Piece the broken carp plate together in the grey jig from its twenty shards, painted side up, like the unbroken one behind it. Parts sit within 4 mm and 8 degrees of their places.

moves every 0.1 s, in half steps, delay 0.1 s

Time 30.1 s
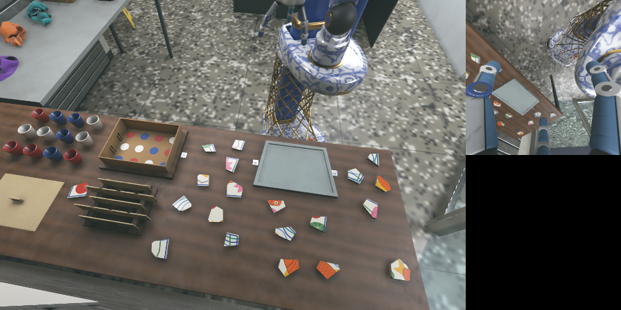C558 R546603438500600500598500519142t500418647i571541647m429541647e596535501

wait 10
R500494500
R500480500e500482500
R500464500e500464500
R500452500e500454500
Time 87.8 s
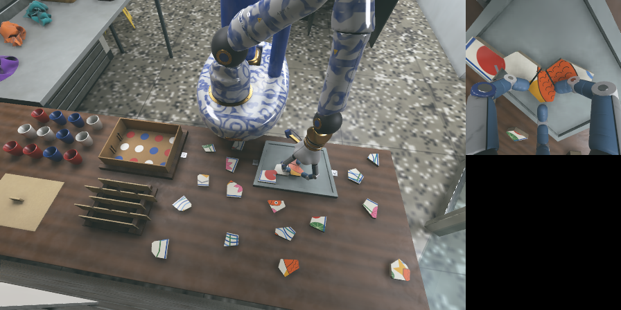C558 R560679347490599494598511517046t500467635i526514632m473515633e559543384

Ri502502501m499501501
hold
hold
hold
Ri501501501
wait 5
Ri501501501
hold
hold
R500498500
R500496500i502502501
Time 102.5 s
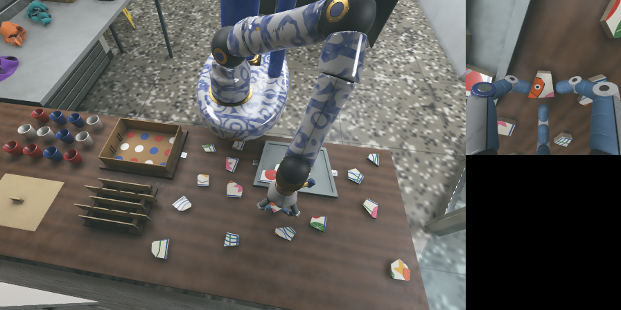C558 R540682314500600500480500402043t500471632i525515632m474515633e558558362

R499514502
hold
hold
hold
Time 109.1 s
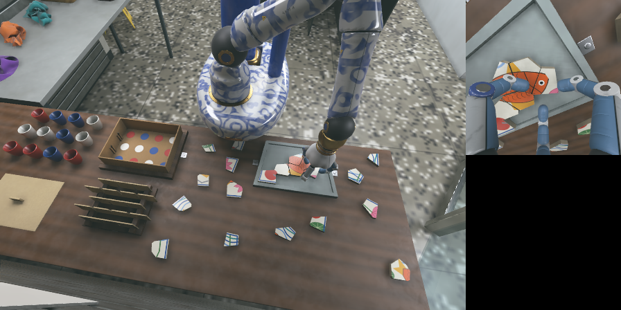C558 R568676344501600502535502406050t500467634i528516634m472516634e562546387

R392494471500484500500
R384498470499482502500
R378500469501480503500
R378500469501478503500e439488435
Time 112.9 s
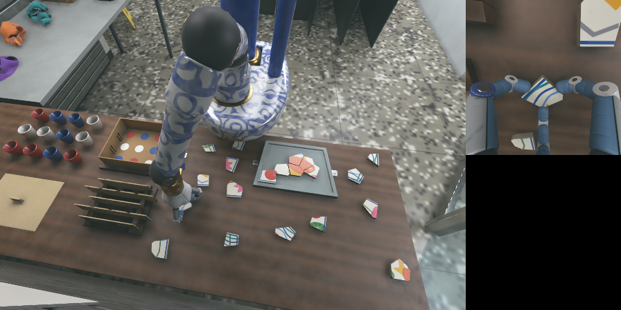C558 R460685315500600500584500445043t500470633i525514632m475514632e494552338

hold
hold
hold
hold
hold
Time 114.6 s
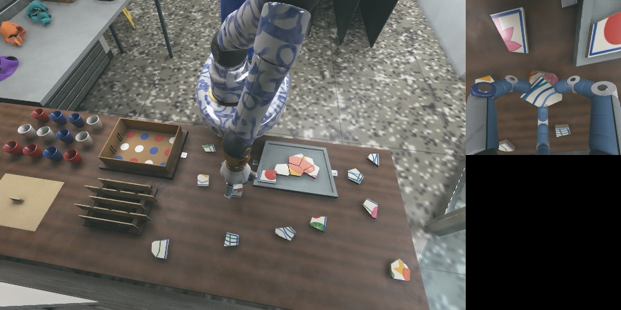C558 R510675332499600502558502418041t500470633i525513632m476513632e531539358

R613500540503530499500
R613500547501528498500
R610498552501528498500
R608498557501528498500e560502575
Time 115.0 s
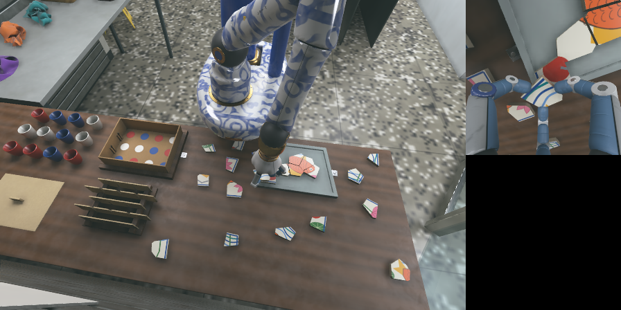C558 R537675343500600504537504407041t500471633i524513632m475514632e546538371

R606500561501528498500
R605500563501526498500
R605500565501524498500
R603500564501522498500
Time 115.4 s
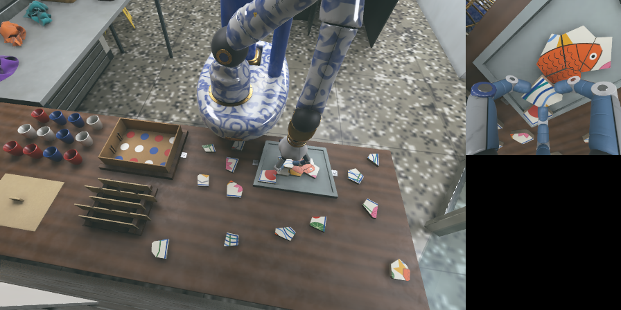C558 R556675355501600505521504402041t500471633i524513632m475514632e556540388

R592502559501520498500
R574504549501516498500
R551510534501510498500
R532512521
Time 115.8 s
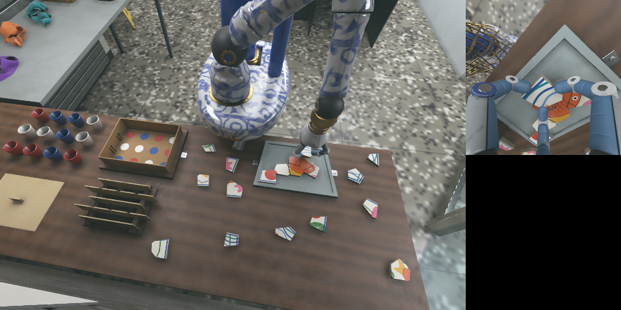C558 R572676366502600505510505401041t500471633i524513632m475514632e562542400

R516508507501502498500
R504502502
R498500499501500498500
Re501502503
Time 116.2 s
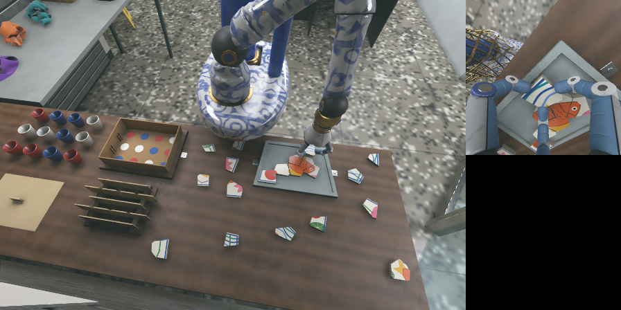C558 R574677367503600506509505401041t500471633i524513632m475514632e563543400

hold
hold
R500498500
hold
hold
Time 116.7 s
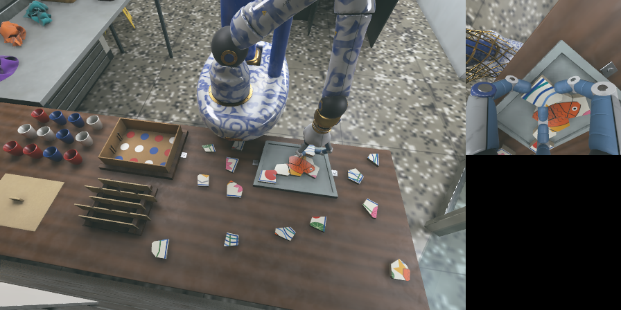C558 R574677367503600506509505401041t500471633i524513632m475514632e563543401

R502502501
R502504501501502498500
R502504501i485496493m512493494
R500504500
R499506502
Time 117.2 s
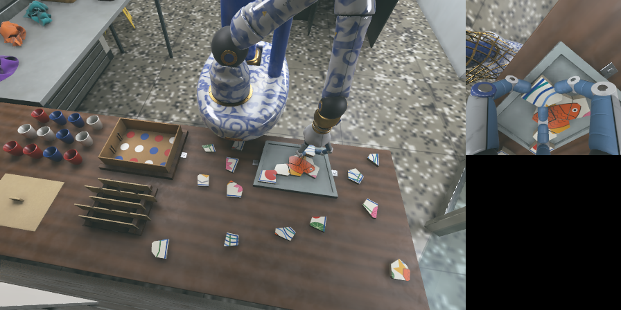C558 R575678367503600506509506401041t500471633i524513632m475513632e563544400

R500508500
R498506499
R499502497
hold
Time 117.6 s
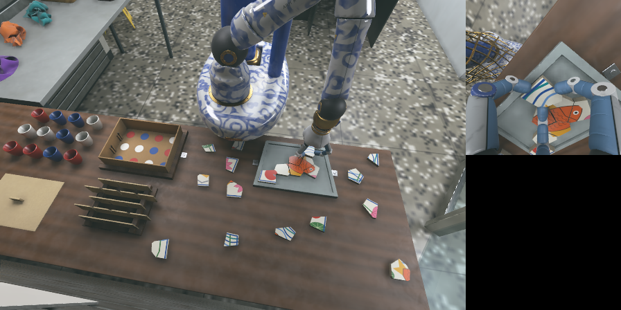C558 R575679367503600506509506401041t500471633i523514632m475513632e564545399

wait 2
R498500499t500504498i493497497m507496497
Rt500499500i499500500m501500500
Ri501500500m499500500
Rt500498500i502501500m499501500
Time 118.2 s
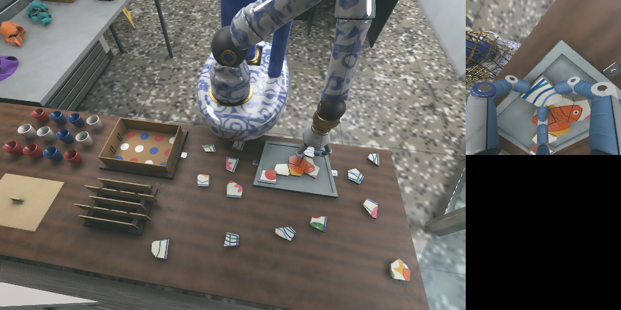C558 R575680367503600506509506401042t500470633i524514632m474513633e564545399

Rt500498500m498501500
Rt500497501i503502501m498502501
Rt500498501i503502501
Rm499502501
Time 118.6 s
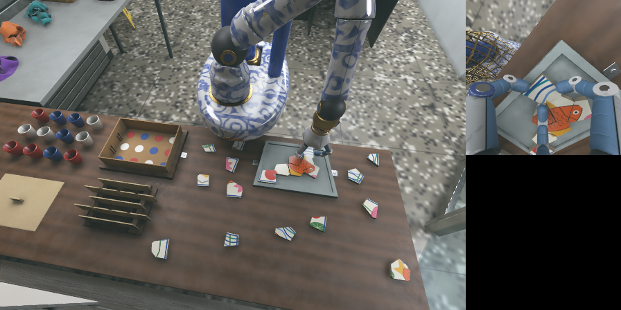C558 R575680367503600506509506401048t500467634i527516633m472515633e564545399

hold
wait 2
R500492500t500502499i499499499m501500499
R499486497t500505498i494496498m506497498
R492484483t500509497i489493495m511494495
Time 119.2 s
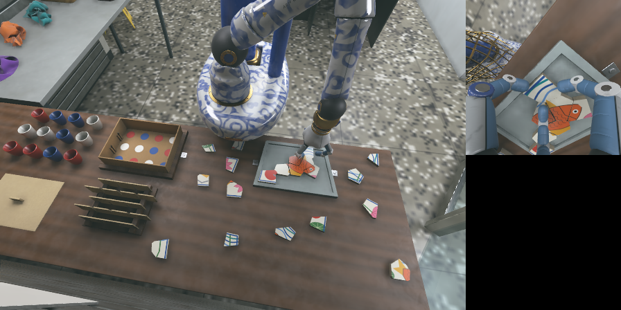C558 R575678366503600506509506401046t500469633i527515632m473515632e563544399

R486486463499498502500t500510495i486492493m514492493
R477490435t500499500i501501501m499501501
R467494413499498502500t500495502i508505504m493504504
R459496396497498501500e500518441
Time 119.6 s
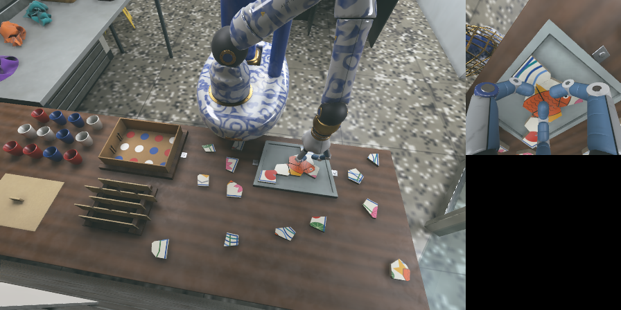C558 R570676354502600506510505401034t500473631i521512631m479512631e562544392

R455498385497498501500i505503502m495503502e500524436
R454500383497496503500e498528431
R455500381497496503500e494530430
R454500383495496502500e490530430
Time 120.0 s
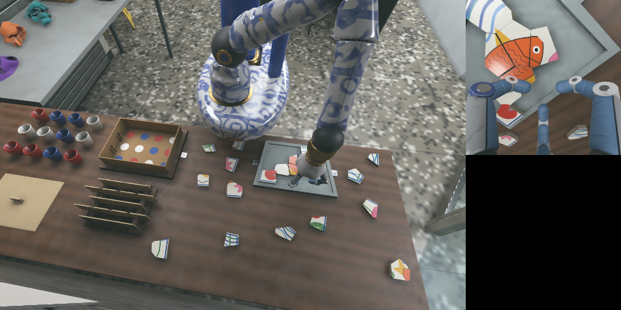C558 R559676326501600504512503401044t500470632i526515632m474515633e562550378

R454500383e487534431
R456500384496498500500e484538429
R457502386496498500500e481540430
R462506399496498500500e480540438
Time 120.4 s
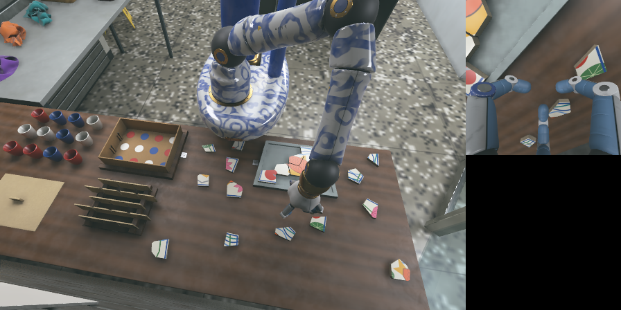C558 R550676302500600501514501401044t500470632i526515632m474515633e558558363

R467510417497498501500
R477514444497498501500
R487516466
R494512484
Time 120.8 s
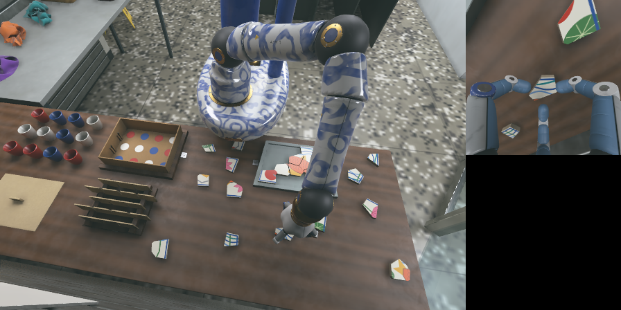C558 R545679291500600500515501401044t500470632i526515632m474515633e555565354

hold
hold
hold
hold
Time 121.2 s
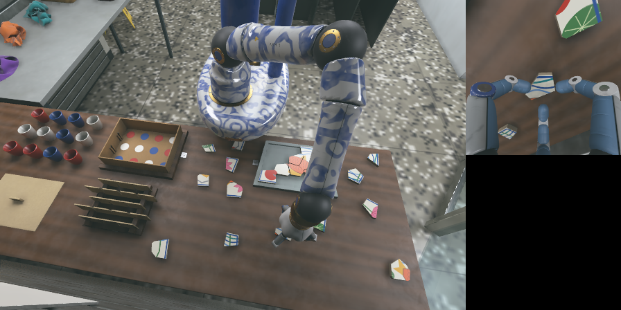C558 R545679291500600500515500401044t500470632i526515632m474515633e555565354

R500512500
R502522501
R502526501
R500522500
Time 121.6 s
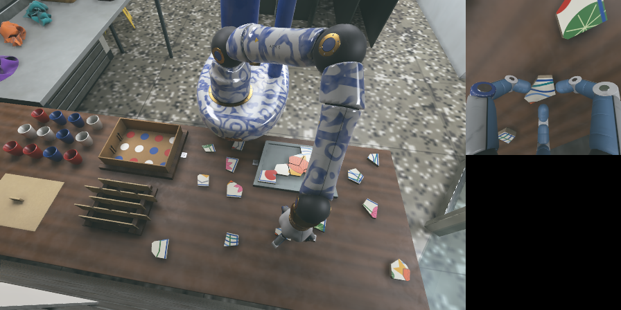C558 R546684291500600500515500401044t500470632i526515632m474515633e555568352

R500512500
hold
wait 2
Rt500504500i498499500m503498500
Rt500506500i496498500m504497500
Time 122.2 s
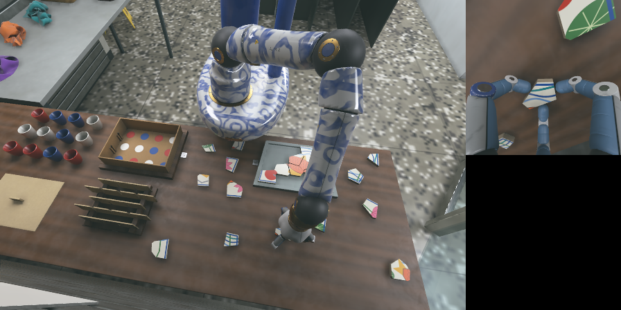C558 R546685291500600500515500401044t500470632i526515632m474515633e555569352

Rm504497500
Rt500504500i496498500m505497500
Rt500501499i497498498m503498498
Rt500504497i492495495m508495495
